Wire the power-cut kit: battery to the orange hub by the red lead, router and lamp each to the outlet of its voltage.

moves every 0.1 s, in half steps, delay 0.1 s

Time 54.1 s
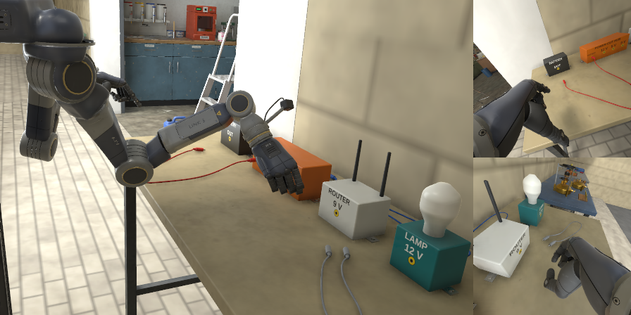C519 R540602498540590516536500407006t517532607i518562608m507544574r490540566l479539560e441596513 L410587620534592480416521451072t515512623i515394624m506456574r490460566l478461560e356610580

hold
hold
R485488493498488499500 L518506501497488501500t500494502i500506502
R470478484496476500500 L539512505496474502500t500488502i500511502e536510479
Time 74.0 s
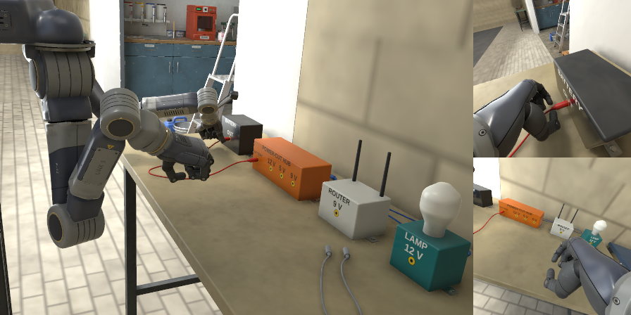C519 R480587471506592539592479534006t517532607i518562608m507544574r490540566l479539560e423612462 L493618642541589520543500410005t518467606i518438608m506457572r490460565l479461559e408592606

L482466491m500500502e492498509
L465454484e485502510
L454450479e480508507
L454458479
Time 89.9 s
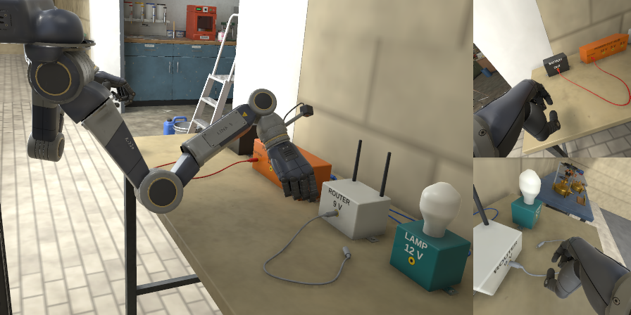C519 R545602488529595510536499407005t517532607i518562608m506543574r490540566l478539560e463596473 L410587620534592480416521451005t518468606i518438608m506457574r490460566l479461559e361611581

R533498450505454496500
R533502445506450494500
R534504448506448494500
R533508450506448494500e490498454
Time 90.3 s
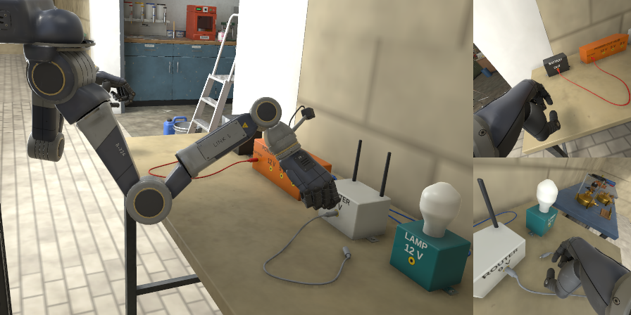C519 R552602477526594523566500425005t517532607i518562608m506543574r490540566l478539560e459598465 L410587620534592480416521451005t518468606i518438608m506457574r490460566l479461559e361611581

R533510450506450494500
R532514451508450495500
R532518454507448497500
R533526457507448497500
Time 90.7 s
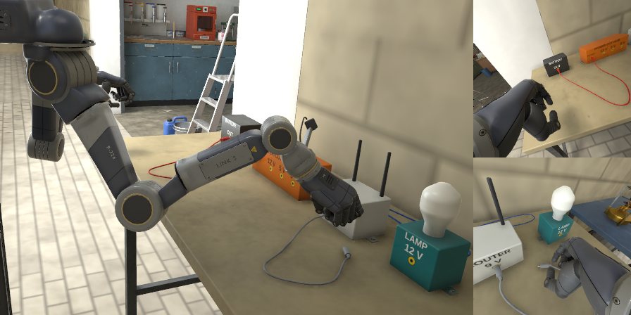C519 R560604467517592536590500456005t517532607i518562608m506543574r490540566l478539560e459597456 L410587620534592480416521451005t518468606i518438608m506457574r490460566l479461559e361611581

R530530462508450498500
R522534471507462497500
R515534483504474498500
R508530495503486499500
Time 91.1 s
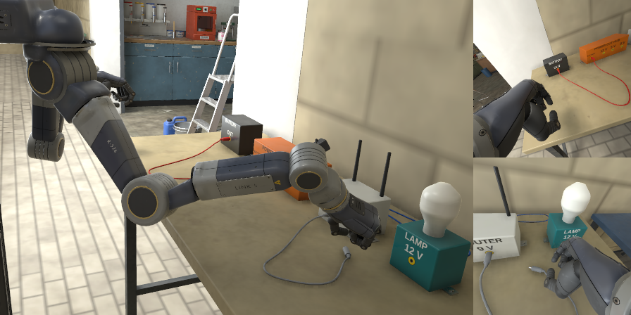C519 R566611459504589545600500490005t517532607i518562608m506543574r490540566l478539560e465589449 L410587620534592480416521451005t518468606i518438608m506457574r490460566l479461559e361611581

R503524502500494500500
R500516504
hold
hold
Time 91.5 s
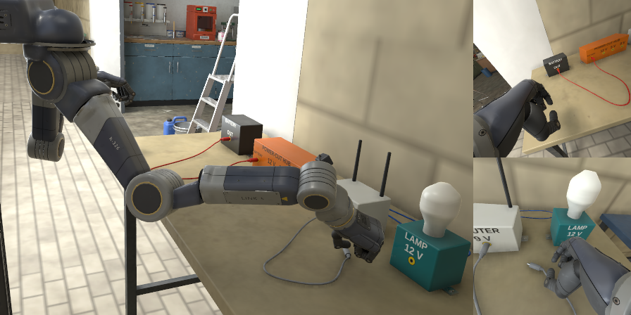C519 R567616458501589546600500498005t517532607i518562608m506543574r490540566l478539560e466588449 L410587620534592480416521451005t518468606i518438608m506457574r490460566l479461559e361611581

hold
R498504508
R499512518
R498524522
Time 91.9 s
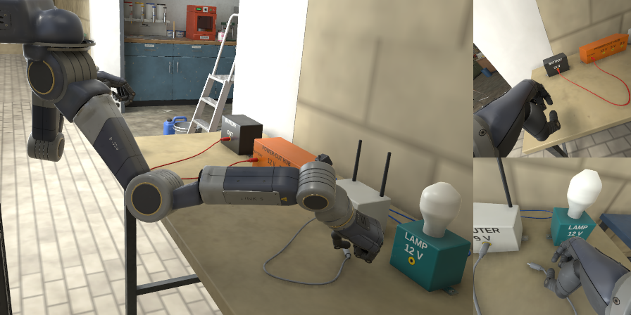C519 R567617459501589545600500497005t517532607i518562608m506543574r490540566l478539560e466588449 L410587620534592480416521451005t518468606i518438608m506457574r490460566l479461559e361611581

R499532521500502500500
R499532513
R497526505
R497518501
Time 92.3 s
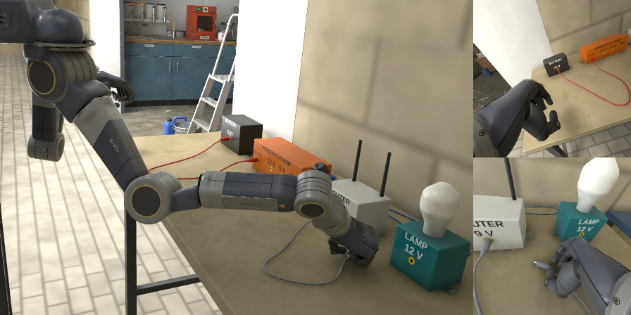C519 R567623463501589546600501497005t517532607i518562608m506543574r490540566l478539560e465590452 L410587620534592480416521451005t518468606i518438608m506457574r490460566l479461559e361611581

R498512499
hold
hold
Rt500504500i501496500
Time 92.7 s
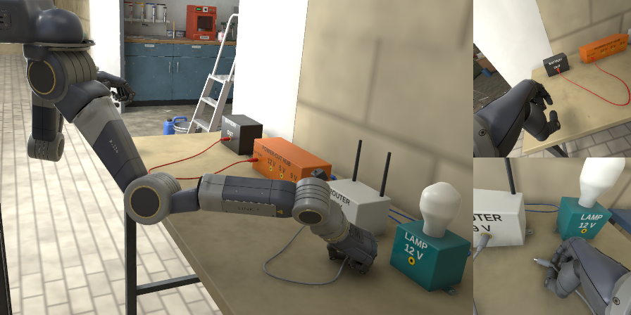C519 R567626463501589545600500496005t518532607i518562608m506543574r490540566l478539560e465591452 L410587620534592480416521451005t518468606i518438608m506457574r490460566l479461559e361611581

Rt500505500i501495500
Ri501495500
Ri500495500
Ri499500500
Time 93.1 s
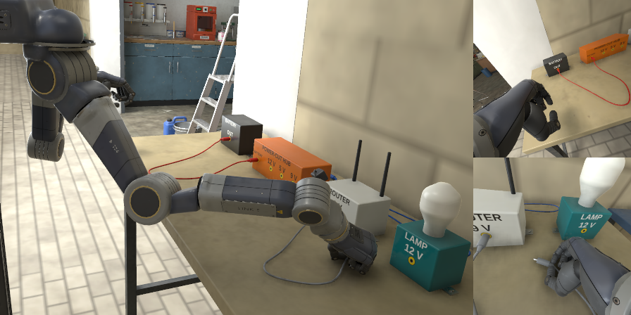C519 R567626463501589545600500496000t518536607i519557608m506543574r490540566l478539560e465591452 L410587620534592480416521451005t518468606i518438608m506457574r490460566l479461559e361611581

hold
Rt500499499i501498499
Rt500501498i501495498m500500498r500500498l501500498
Rt500502498m500500497r500500497
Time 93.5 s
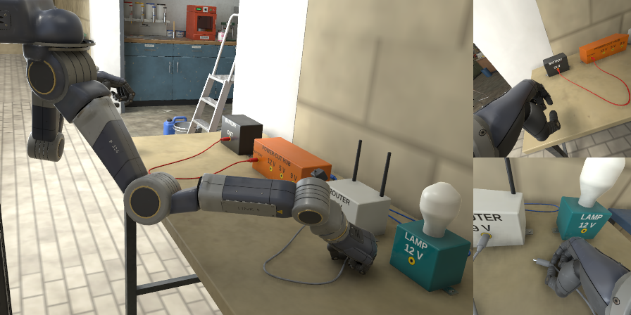C519 R567626463501589545600500496000t518536606i519556608m506543574r490540566l478539560e465591452 L410587620534592480416521451005t518468606i518438608m506457574r490460566l479461559e361611581

R499496502m500500497r500500497l501500497
R497490501t500501499m500500497r500500497
R498474499t500501500m500500497r500500497l500500498
R499460497r500501498l500501498
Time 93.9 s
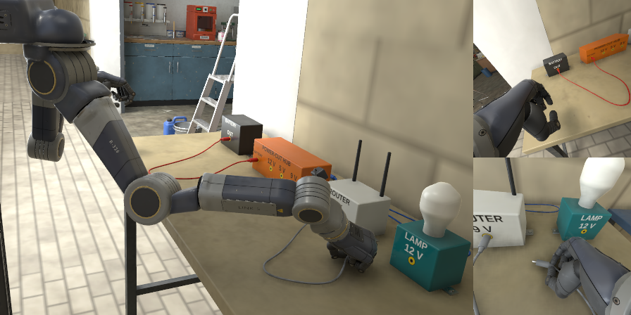C519 R567625464501589545600501496000t517536605i519554607m506543570r490540562l479539556e465591452 L410587620534592480416521451005t518468606i518438608m506457574r490460566l479461559e361611581

R500450500i500498500
R498448499
R498460499
R498476499
